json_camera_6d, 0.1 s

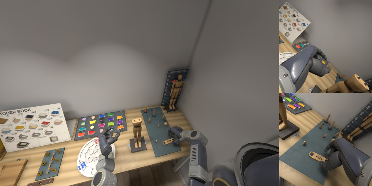R 227 323 776, -16 75 64, -32 -65 69, 24, tips 15 19 125, 15 74 126, 6 44 74, -10 41 66, -21 39 60. L -134 204 596, 44 -32 84, 88 32 -34, 17, tips 15 -24 124, 15 -69 126, 6 -43 75, -10 -40 66, -22 -39 60. Base. Camera 1634, 0 -73 -69
{"right": {"position": [0.227, 0.323, 0.776], "rotation": [-0.933, 0.094, -0.348, -0.322, -0.650, 0.689], "gripper": 0.024, "thumb": [0.015, 0.019, 0.125], "index": [0.015, 0.074, 0.126], "middle": [0.006, 0.044, 0.074], "ring": [-0.010, 0.041, 0.066], "little": [-0.021, 0.039, 0.060]}, "left": {"position": [-0.134, 0.204, 0.596], "rotation": [0.161, -0.890, -0.426, 0.884, 0.322, -0.339], "gripper": 0.017, "thumb": [0.015, -0.024, 0.124], "index": [0.015, -0.069, 0.126], "middle": [0.006, -0.043, 0.075], "ring": [-0.010, -0.040, 0.066], "little": [-0.022, -0.039, 0.060]}, "base": [0.000, 0.000, 0.000]}

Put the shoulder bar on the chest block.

{"right": {"position": [0.225, 0.332, 0.785], "rotation": [-0.933, 0.094, -0.348, -0.322, -0.649, 0.689], "gripper": 0.016, "thumb": [0.016, 0.025, 0.125], "index": [0.015, 0.069, 0.126], "middle": [0.006, 0.044, 0.074], "ring": [-0.010, 0.041, 0.066], "little": [-0.021, 0.039, 0.059]}, "left": {"position": [-0.134, 0.204, 0.596], "rotation": [0.160, -0.890, -0.426, 0.884, 0.322, -0.339], "gripper": 0.017, "thumb": [0.015, -0.024, 0.124], "index": [0.015, -0.069, 0.126], "middle": [0.006, -0.043, 0.075], "ring": [-0.010, -0.040, 0.066], "little": [-0.021, -0.039, 0.060]}, "base": [0.000, 0.000, 0.000]}
